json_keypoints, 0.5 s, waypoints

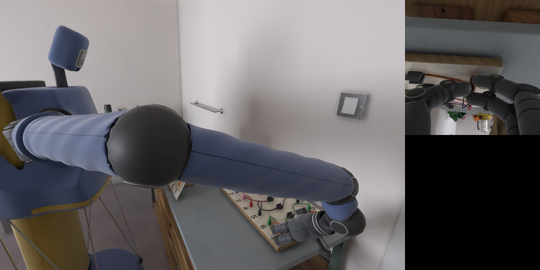R 864 -388 40, -16 65 -74, -97 -24 0, 0, tips 0 -14 159, 15 9 159, -15 1 156. Base. Camera 519 -889 566, 13 95 -29, 99 -14 -1
{"arm": {"points": [883.5, -466.0, 129.3, 873.8, -385.6, 40.2, 854.4, -390.4, 40.1], "thumb": [0.0, -13.5, 158.5], "index": [15.2, 9.2, 159.0], "middle": [-15.2, 0.7, 156.1]}, "base": [0.0, 0.0, 0.000]}

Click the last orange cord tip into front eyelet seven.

{"arm": {"points": [878.9, -456.5, 123.3, 871.1, -385.1, 26.6, 851.7, -390.1, 26.6], "thumb": [0.0, -11.7, 157.5], "index": [15.2, 8.5, 159.6], "middle": [-15.2, 2.6, 159.2]}, "base": [-0.1, 0.0, 0.000]}
